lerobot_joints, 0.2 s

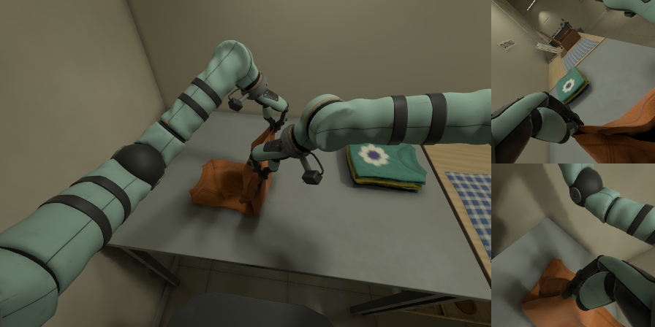R joints 93 48 -88 112 97 -44 22, 416 21 187, 0 0 -100, 24 97 0, 0, tips 11 45 99, 17 33 99, 4 50 107. L joints 67 16 -24 66 98 -103 -7, 570 9 196, 0 -1 -100, -17 99 -1, 0, tips 12 -47 99, 19 -45 105, 4 -41 104. Torso joints 275. Base. Head 8 46. Camera 121 18 597, 62 9 -78, 14 -99 -1
{"right_j1.pos": 93.3, "right_j2.pos": 47.7, "right_j3.pos": -87.7, "right_j4.pos": 111.8, "right_j5.pos": 96.6, "right_j6.pos": -44.2, "right_j7.pos": 21.5, "right_grip.pos": 0, "right_thumb_x.pos": 10.6, "right_thumb_y.pos": 45.1, "right_thumb_z.pos": 98.8, "right_index_x.pos": 16.8, "right_index_y.pos": 32.9, "right_index_z.pos": 99.2, "right_middle_x.pos": 4.3, "right_middle_y.pos": 50.3, "right_middle_z.pos": 107.0, "left_j1.pos": 66.5, "left_j2.pos": 15.7, "left_j3.pos": -23.7, "left_j4.pos": 66.2, "left_j5.pos": 97.7, "left_j6.pos": -103.5, "left_j7.pos": -7.2, "left_grip.pos": 0, "left_thumb_x.pos": 12.0, "left_thumb_y.pos": -47.0, "left_thumb_z.pos": 99.5, "left_index_x.pos": 18.6, "left_index_y.pos": -45.0, "left_index_z.pos": 105.1, "left_middle_x.pos": 3.9, "left_middle_y.pos": -41.5, "left_middle_z.pos": 104.1, "t1.pos": 275.0, "forward.pos": 0.0, "left.pos": 0.0, "turn_left.pos": 0.0, "pan.pos": 8.0, "tilt.pos": 46.0}

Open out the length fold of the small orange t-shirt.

{"right_j1.pos": 92.8, "right_j2.pos": 48.8, "right_j3.pos": -87.5, "right_j4.pos": 112.4, "right_j5.pos": 96.8, "right_j6.pos": -43.8, "right_j7.pos": 20.7, "right_grip.pos": 0, "right_thumb_x.pos": 17.4, "right_thumb_y.pos": 65.5, "right_thumb_z.pos": 85.0, "right_index_x.pos": 15.6, "right_index_y.pos": 24.2, "right_index_z.pos": 93.6, "right_middle_x.pos": 4.1, "right_middle_y.pos": 32.9, "right_middle_z.pos": 98.1, "left_j1.pos": 67.1, "left_j2.pos": 15.1, "left_j3.pos": -24.1, "left_j4.pos": 65.6, "left_j5.pos": 97.1, "left_j6.pos": -103.2, "left_j7.pos": -7.0, "left_grip.pos": 0, "left_thumb_x.pos": 17.0, "left_thumb_y.pos": -68.3, "left_thumb_z.pos": 84.4, "left_index_x.pos": 15.4, "left_index_y.pos": -21.6, "left_index_z.pos": 91.9, "left_middle_x.pos": 3.8, "left_middle_y.pos": -31.9, "left_middle_z.pos": 98.3, "t1.pos": 275.1, "forward.pos": 0.0, "left.pos": -29.6, "turn_left.pos": 0.0, "pan.pos": 7.9, "tilt.pos": 46.0}
